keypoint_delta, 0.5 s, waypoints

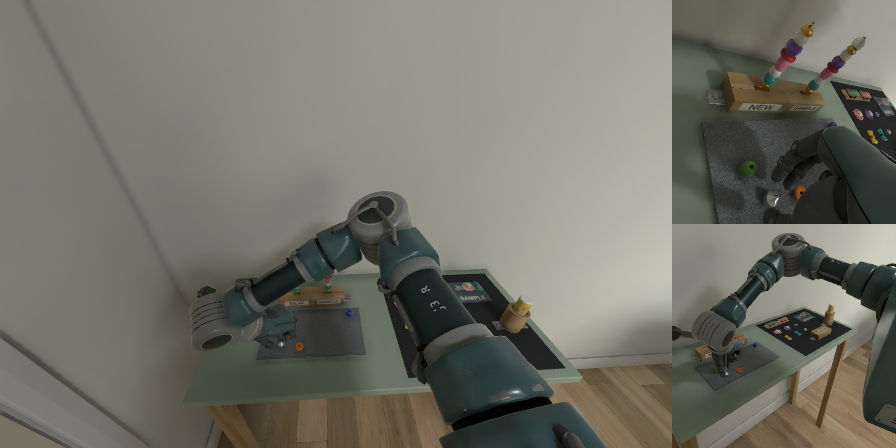R -145 531 322, 0 100 0, 67 0 74, 24, tips 15 27 124, 24 67 126, 6 67 126, -10 40 66, -21 39 60. Base. Camera 572, 0 53 85, 100 0 0

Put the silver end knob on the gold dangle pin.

R504521500497499498503499504t500499500i500500500m500500500r500500500l500500499 B500500500
